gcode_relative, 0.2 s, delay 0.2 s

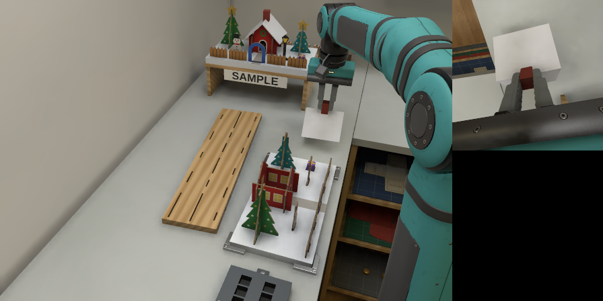R 538 -366 929, 0 0 -100, 83 55 0, 17. Camera -29 444 1497, 62 -51 -60, -64 -77 -1

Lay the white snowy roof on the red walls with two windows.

G91 G1 X-11.6 Y33.4 Z28.2 A0.3 B0.2 C-0.6 S11.1
